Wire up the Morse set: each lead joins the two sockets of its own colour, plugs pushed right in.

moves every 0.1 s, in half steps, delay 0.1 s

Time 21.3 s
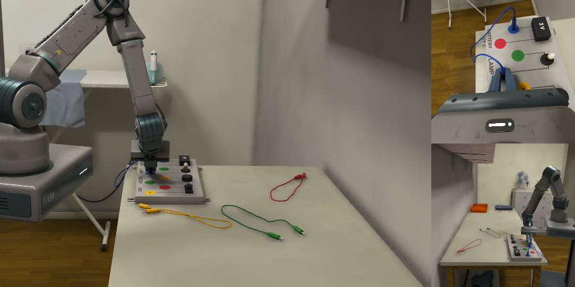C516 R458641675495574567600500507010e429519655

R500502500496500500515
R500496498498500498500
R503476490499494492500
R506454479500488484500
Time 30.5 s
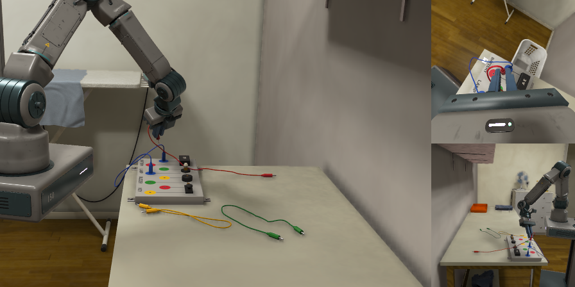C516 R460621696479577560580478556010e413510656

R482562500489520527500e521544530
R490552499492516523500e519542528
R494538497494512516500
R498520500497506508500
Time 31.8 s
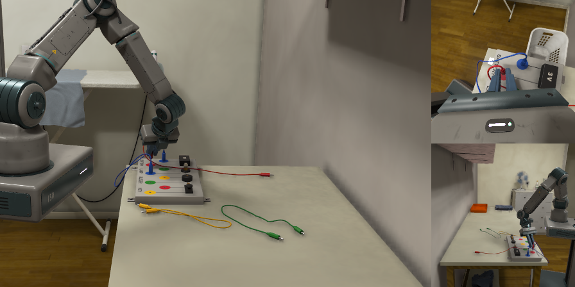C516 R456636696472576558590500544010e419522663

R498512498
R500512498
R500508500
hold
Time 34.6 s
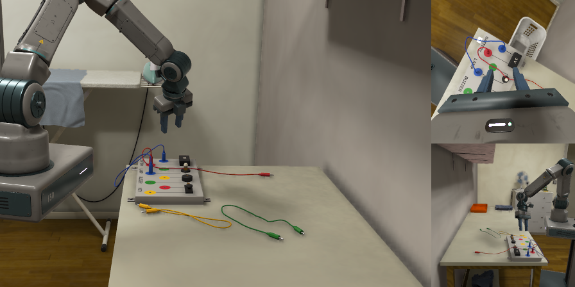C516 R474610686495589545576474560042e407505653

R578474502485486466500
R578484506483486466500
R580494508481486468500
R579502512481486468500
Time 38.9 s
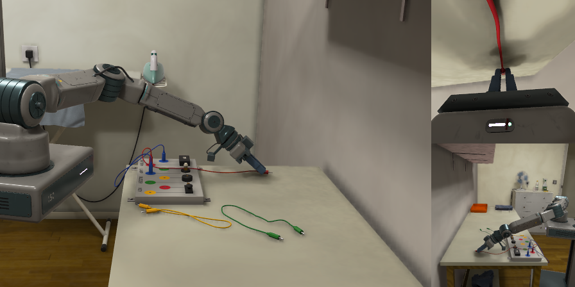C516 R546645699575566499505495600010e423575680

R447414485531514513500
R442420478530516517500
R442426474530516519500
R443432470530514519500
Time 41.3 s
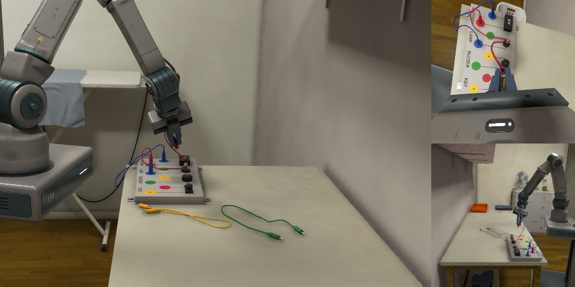C516 R477615650512582555593472522010e420496630

R478566480513518531500e576556522
R484570484513518531500e580564520
R489560491509514525500
R494542497504510517500
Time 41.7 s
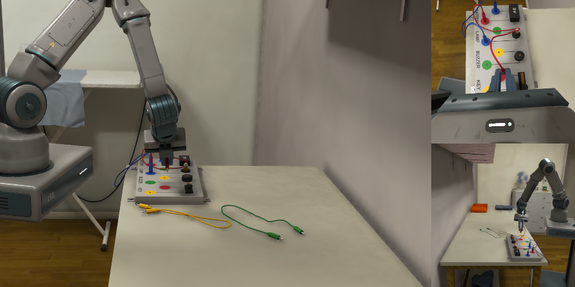C516 R472629645501578562599493507010e436507635

R498522500
R500508500500502502500
hold
hold
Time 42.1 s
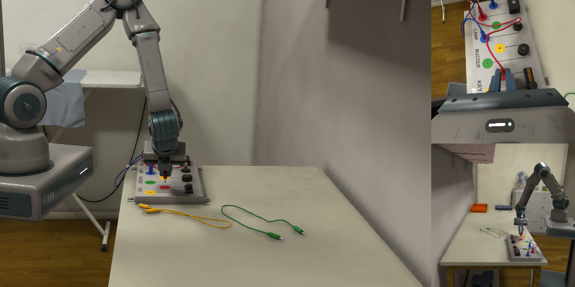C516 R472635645498577564600500502010e442513636

R500510498
R500518498
R500518498
R500512500
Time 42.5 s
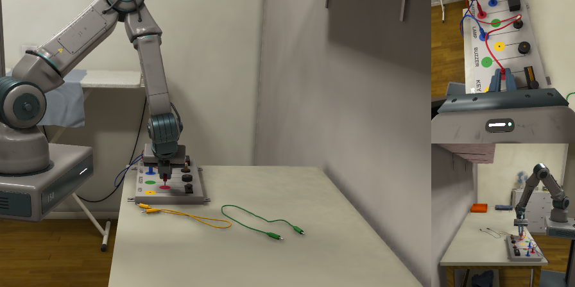C516 R472637645498577564600500503010e443515637

R500512500
R500512500
hold
R500504498
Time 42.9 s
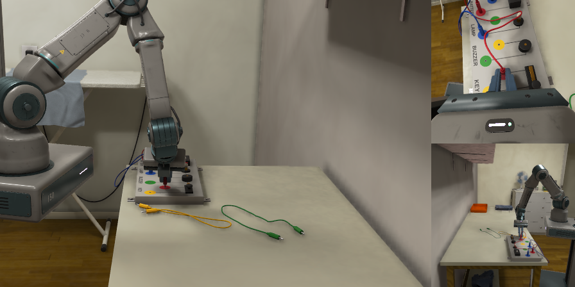C516 R472639645498577564600500502010e445517637

hold
hold
R500516500
R500528500
R500532502e514530516
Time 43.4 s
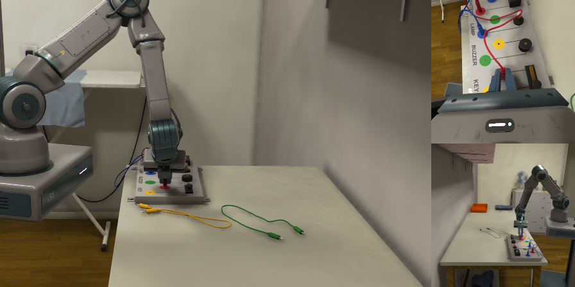C516 R472641645498576565600500503010e446518637

R500534502
R500530502
hold
R500518502
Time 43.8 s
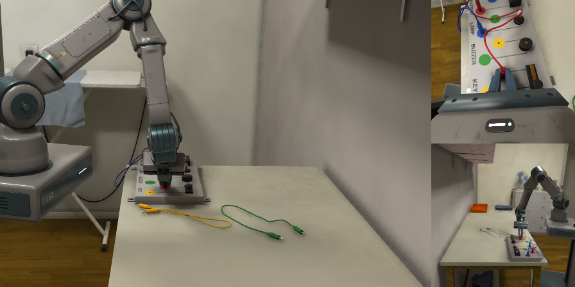C516 R472642645499575566600499503010e448520638

R500508500
R500506500
hold
hold
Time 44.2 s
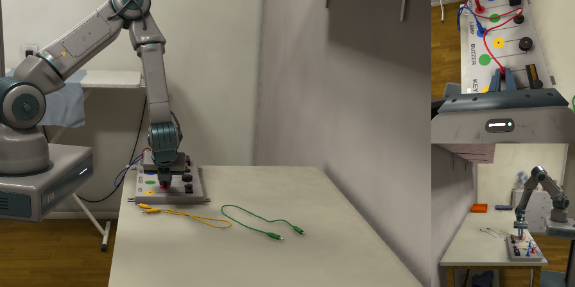C516 R472642645499576565600500502010e447519638

R500502500498500500515
R500496498
R501476488494496497500
R503452474489494493500
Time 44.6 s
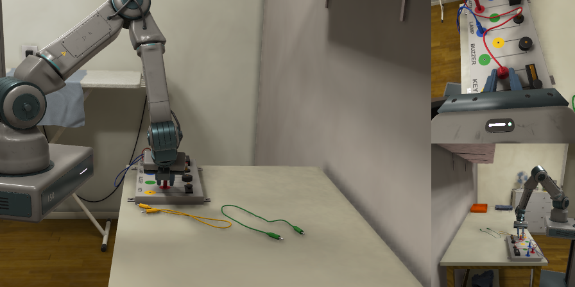C516 R472641644498577564600500503025e447519638

R508428459483492488500e438430482
R515412449479490486517e420420474
R524408442474488483500e415424467
R535412437472488481500e421434466
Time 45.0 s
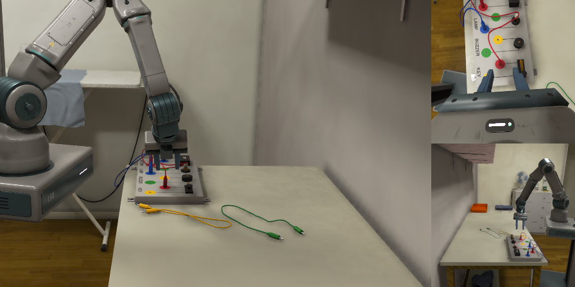C516 R474625635502584553599491510042e435505633

R545422436470488481500e434452473
R553436435468486481500e451470483
R559450438468486481500e470486497
R565462438468486481500
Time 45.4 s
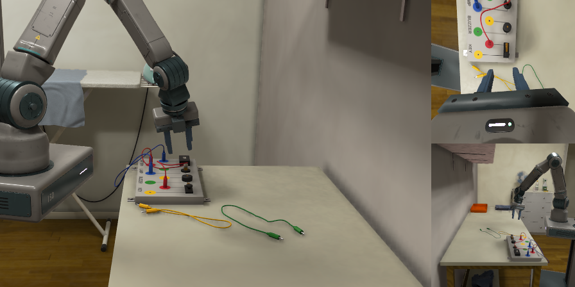C516 R484609621511593534595480523042e420494627

R568476441468488481500
R570488445466488482500
R572500447466488482500
R574508449466486482500
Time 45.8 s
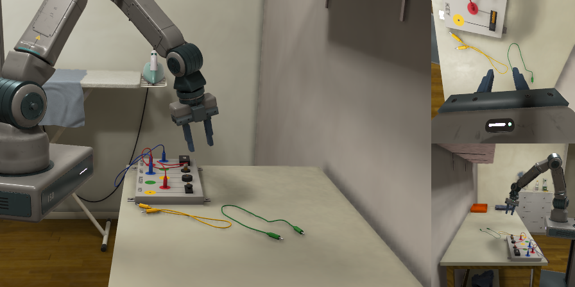C516 R499604609522597512589475537042e420496630

R574518449466486482500
R573526451465488484500
R571536455465488484500
R571542457465488484500
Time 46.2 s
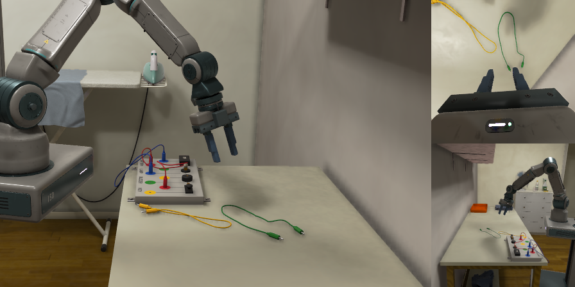C516 R515608599534594491582476552042e429504637

R569550459465488486500
R566556463465488486500
R560566464465486486500
R554572465465486488500
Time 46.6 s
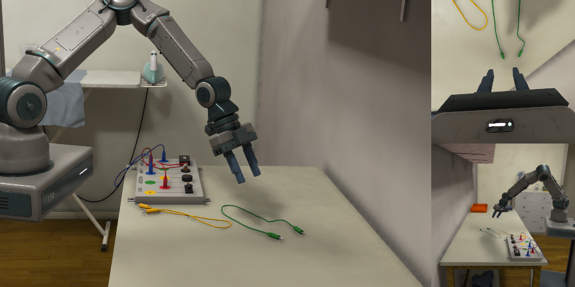C516 R530619590545585471574483565042e441517642

R549576469465488488500
R543580474465488488500
R530574479469490491500
R518560484477492494500
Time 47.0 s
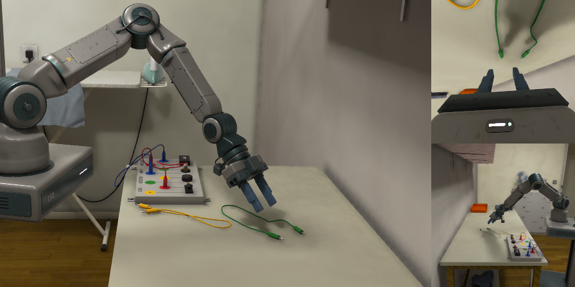C516 R540635584554571455567495574042e453532644

R509534493486496497500
hold
hold
hold
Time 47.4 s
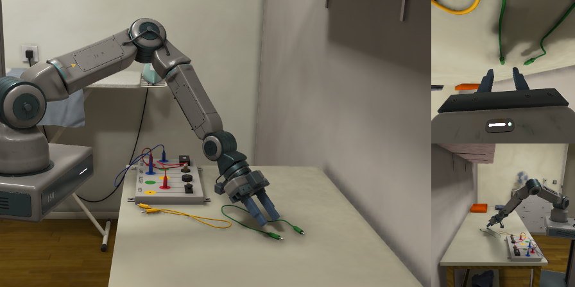C516 R542641583557566451565500576042e457542646

R505514494502498500484
R509526491
R509528489
R507526495e513518493
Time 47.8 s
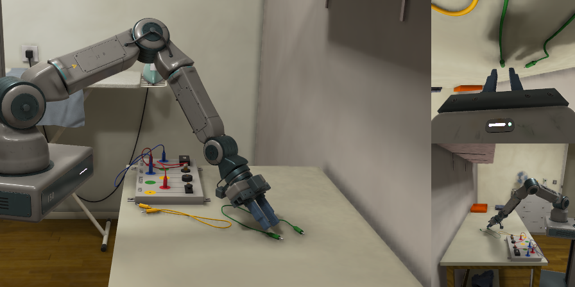C516 R543645581557566452564500576026e459541642

R504520496e510518497
R504516496
R502510498
R500506498
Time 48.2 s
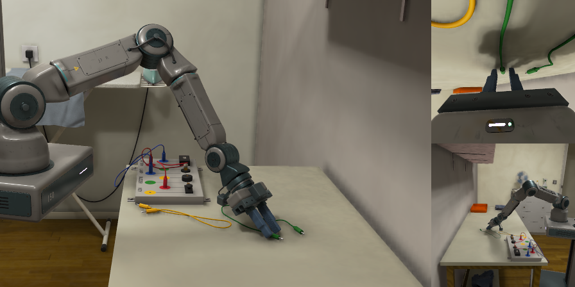C516 R544649581557566452564500576026e462545641

hold
hold
hold
R500502500500500500474
hold
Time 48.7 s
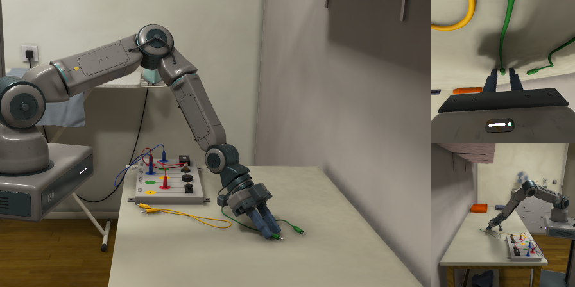C516 R544649581558566452564500577026e462545640

hold
hold
hold
hold
R492482499504502500500
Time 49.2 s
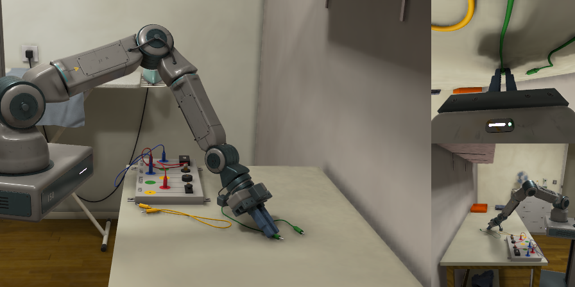C516 R544649581558566452564500577009e462545640

R484460502512504501500
R471432511520508500500
R460416522528510501500
R450412535532512501500
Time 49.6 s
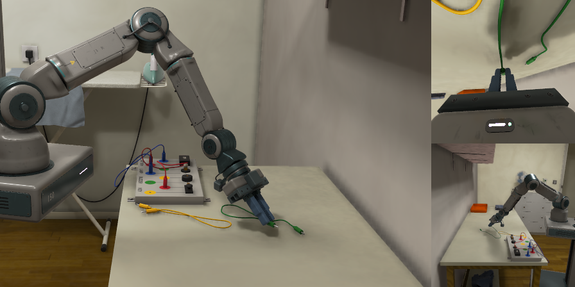C516 R540639582556571457567492573009e459534636

R447416543532512503500
R444424557532512505500
R441430566534512505500e416446534
R438438574534512505500e417452530
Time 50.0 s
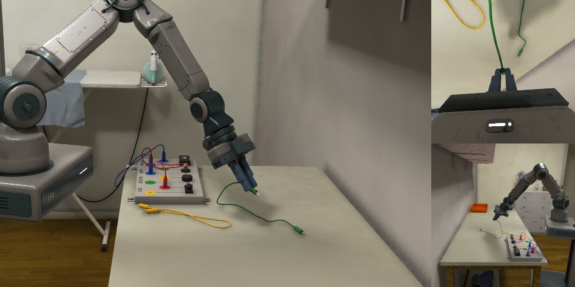C516 R528622592551581471574477564010e444515636

R438446576531514507500e419460526
R439456584531514507500e423464522
R439462588531512507500
R438468590531512509500
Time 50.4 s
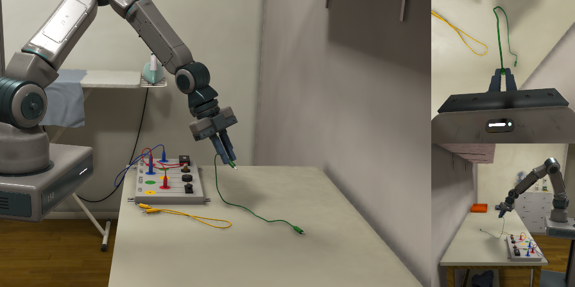C516 R514611609545589487580467549010e427505641

R438474592531512511500
R440480596531512509500
R438486598531512511500
R440492598531512511500
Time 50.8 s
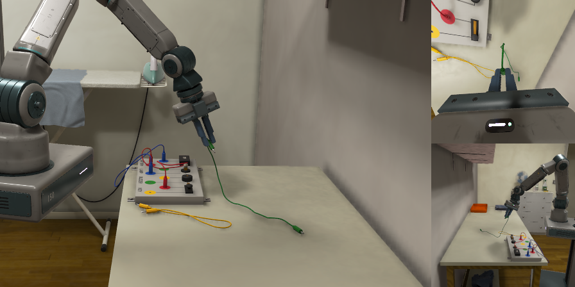C516 R501606630538592505587463534010e412499641

R442498599531512511500
R442504599531512513500
R442510599531512515500
R444520599531512515500
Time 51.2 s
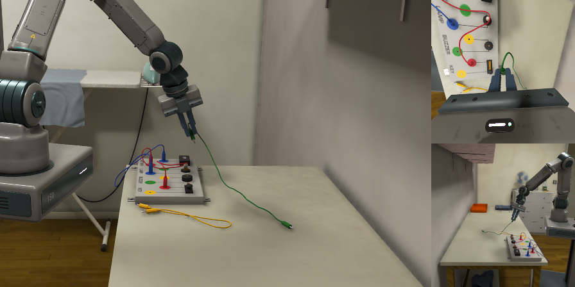C516 R488606651530593523592466517010e404495639

R444526597533512515500
R448534591532514517500
R453542584532514517500e517520526
R460552576530514519500e524532541
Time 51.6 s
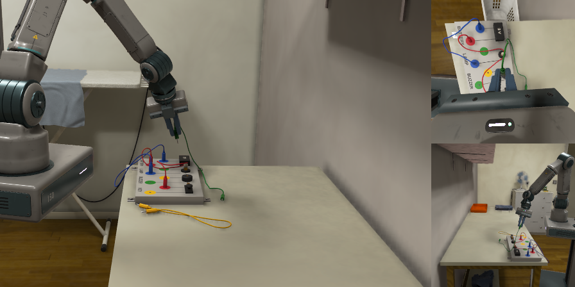C516 R476612671522588541597476501010e404495639

R465560567530514519500e531544549
R472570553530514519500e540556558
R478576538528514519500e548566561
R488566523522512516500e547562549
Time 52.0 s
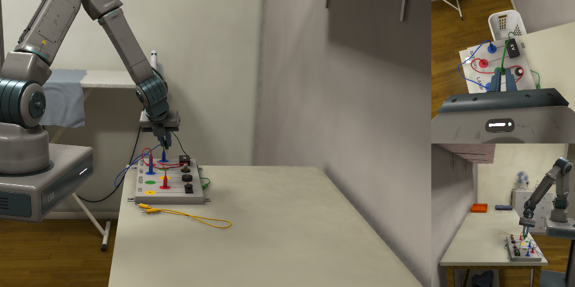C516 R468626684515580558599491486010e410504650

R495548510517508510500
R500526502510504505500
hold
R500500498
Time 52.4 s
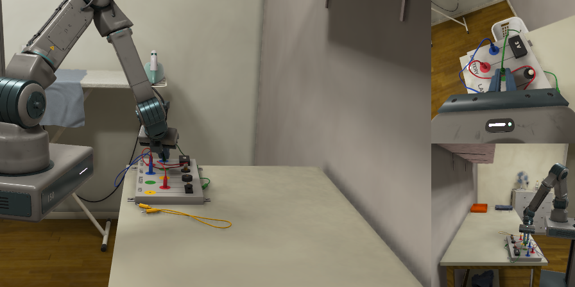C516 R467635687513575565598500481010e418514658

hold
R498500498
R499506492
R499512488
R499514490
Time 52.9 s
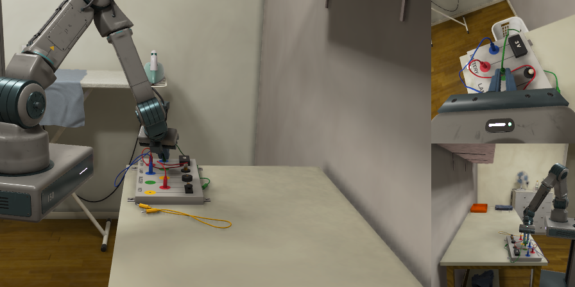C516 R467635686513575565598500481010e418515658

R498510500
R498506524
R497502550e480504514
R495500564e474504515
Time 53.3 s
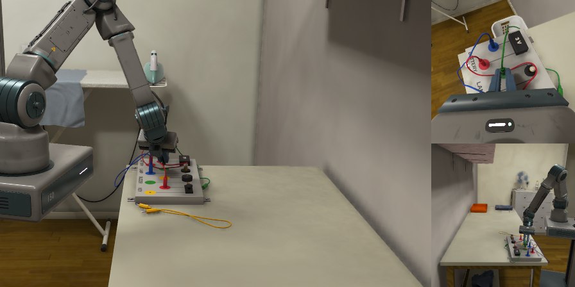C516 R467637687512575565598500481010e419516659

R494498558e478504514
R499498506e496498502
R503498452e513494489
R506496438500500500500e518494486
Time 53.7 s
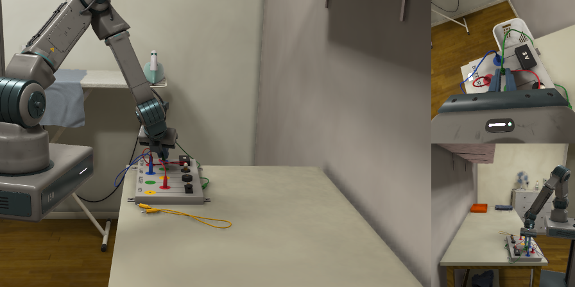C516 R466637696513575565598500481010e415517661

R505496456
R502498480
R501498492
hold
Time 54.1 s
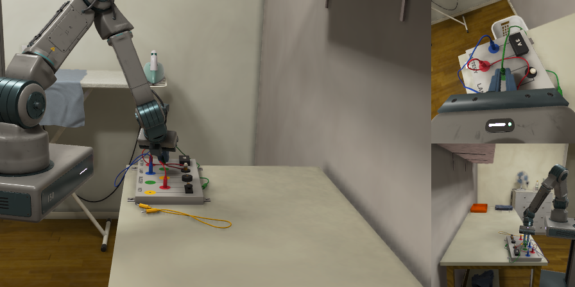C516 R467637687513575565598500481010e418516659

hold
hold
R500502502
R500504502
R500508500
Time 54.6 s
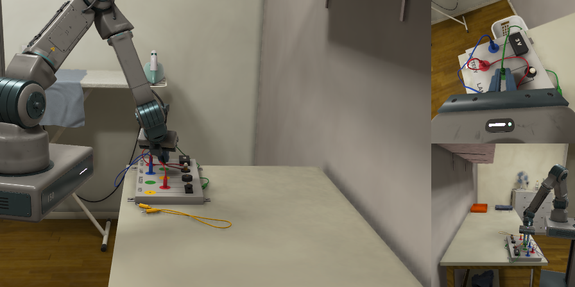C516 R467637686513575564598500481010e418516659

R500510498
R500512500
hold
R498506498
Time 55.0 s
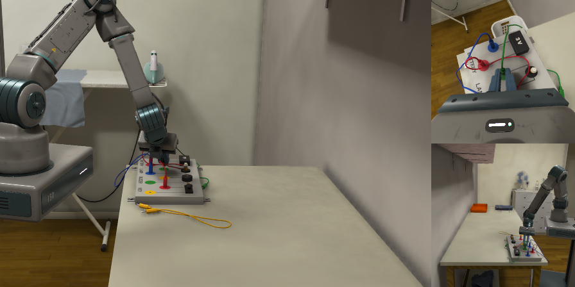C516 R467639687513575565598500481010e419518660

hold
hold
R498516498
R500528500
R500534500
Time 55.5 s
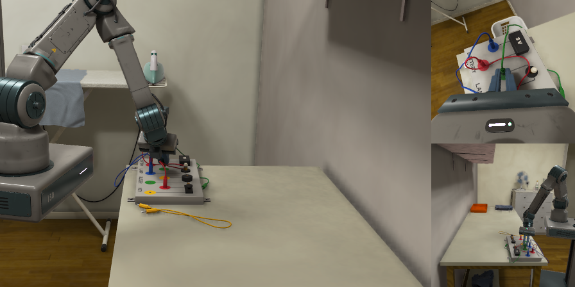C516 R467639687513575565598500481010e420518660

R500538502
hold
hold
R500518500e493510509
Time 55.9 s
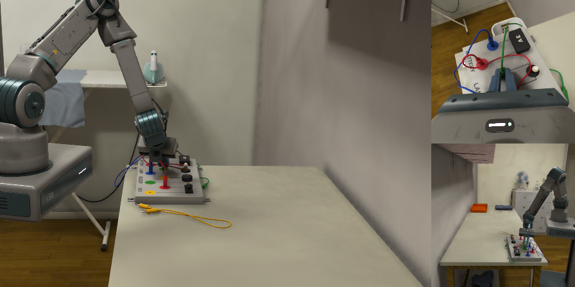C516 R467641687513573567598500481010e422521661

R500508500
R498506500
hold
hold
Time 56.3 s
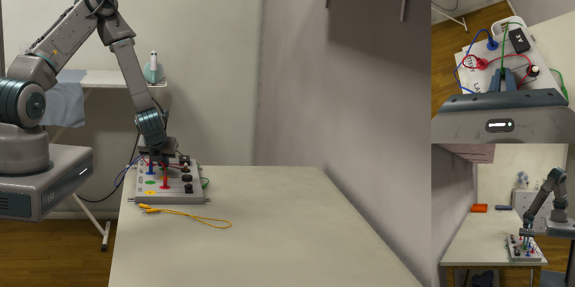C516 R467641687513574566598499481010e420520661

R498502498498500502515
R498498498496500502500
R499482490494500503500
R498464480490500503500
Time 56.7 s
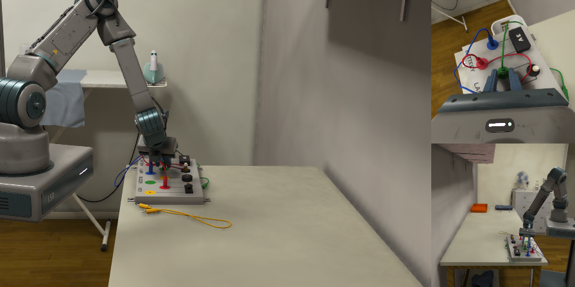C516 R467641686513575565598500481025e420520661

R497436468481500504500e465428450
R496412459473500507500e451410427
R505402454469502509500e446414422
R517406455465502508500e437442451
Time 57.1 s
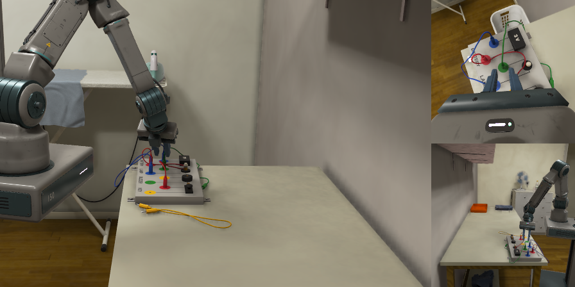C516 R466628680510583555598501481025e413506651

R524420462463502508500e439474488
R529432469461502510500e454498515
R537448474459502510500
R544464480459502510500
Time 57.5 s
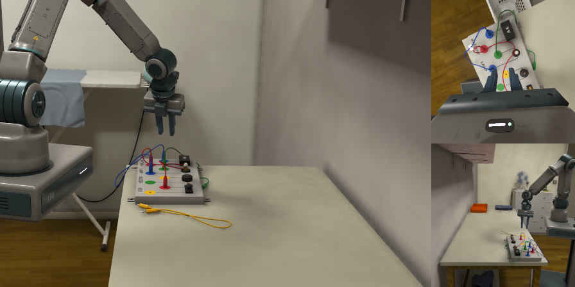C516 R471611672505595532598502479025e402498645

R547480489459502510500
R549494493459502510500
R551508497461502510500
R552520501463502508500
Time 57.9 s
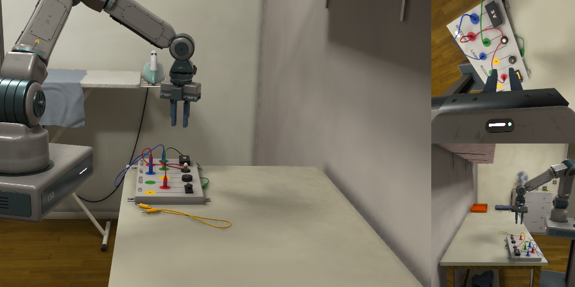C516 R481605669499600502597502477025e403509658

R554532504463502508500
R552542505461502510500
R548552505461502510500
R544560505463502508500
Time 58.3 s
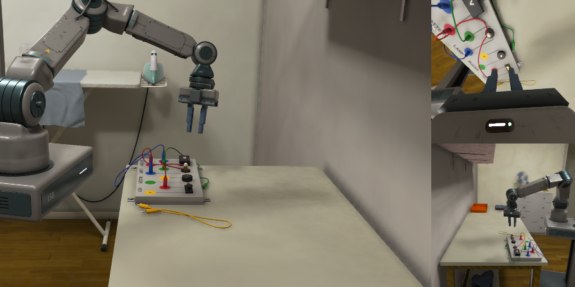C516 R492611670492596473597502475025e415529670

R538566502463500508500e558626524
R532572501463500510500e561638514
R524578498463502510500
R517578494463502508500
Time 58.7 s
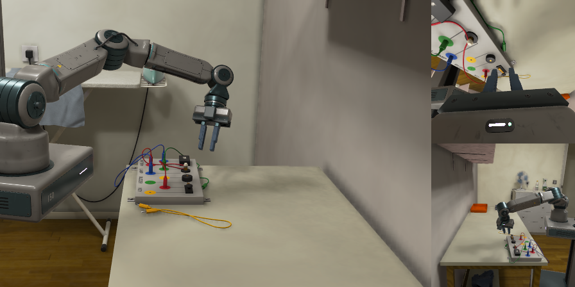C516 R500625671485584447597501474025e428556675

R509566491471500507500
R503548494479500504500
R498524496490500501500
hold
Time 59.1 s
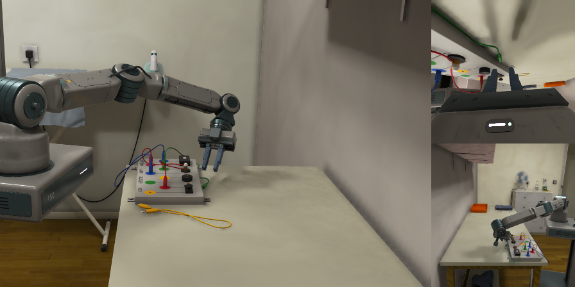C516 R503639670481569430596500473025e439577671

R500500500
hold
R500502500
R498516500500502500500
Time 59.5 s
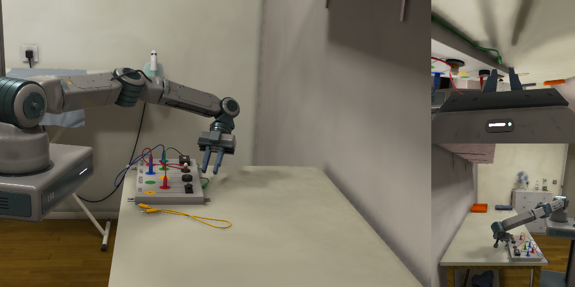C516 R503641670481568429596500473025e439578671

R498530498
R498534496500502502500
R498528496
R498522496
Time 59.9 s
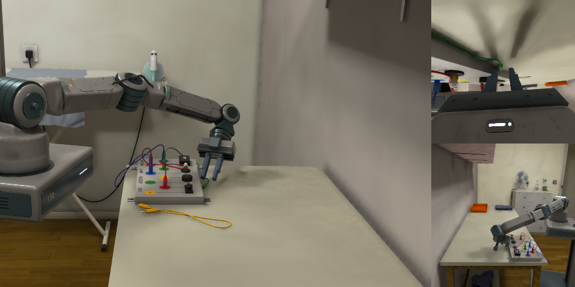C516 R502646669479568429596500472025e441582670

R500516496
R501510494
R501506492
R501502490
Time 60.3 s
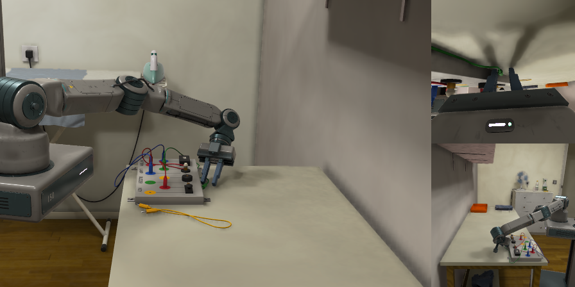C516 R502650668479568429596500472025e441584669

R503500486
R506500484
R506500484
hold
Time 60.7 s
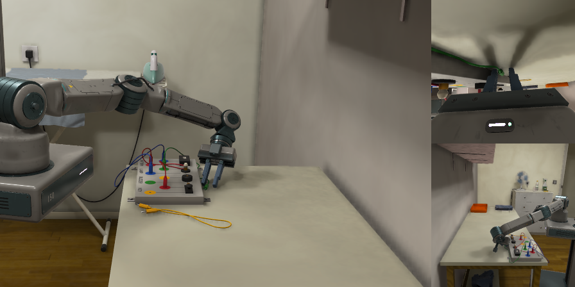C516 R503650665479568430596500472025e440583670

hold
R500500500
hold
hold
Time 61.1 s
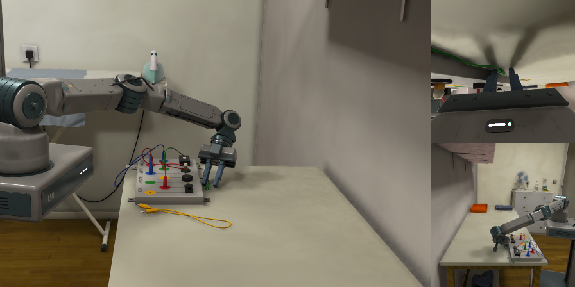C516 R503650665479568430596500472025e440583670

hold
R498502496500490500500
R497504494500482500475e461500526
R496502496
